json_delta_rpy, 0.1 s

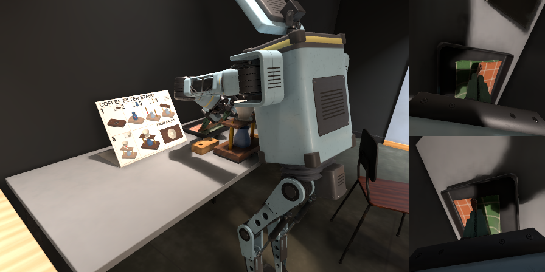R 594 -176 57, 49 11 -86, -85 -17 -50, 2. L 539 43 54, 49 11 -86, 85 18 50, 2. Base. Camera -535 931 531, 72 -60 -36, -63 -78 4

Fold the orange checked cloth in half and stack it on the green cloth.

{"right": {"position": {"x": -6.2, "y": -1.4, "z": -5.9}, "grip": 0.03}, "left": {"position": {"x": -6.3, "y": -1.3, "z": -5.8}, "grip": 0.03}}
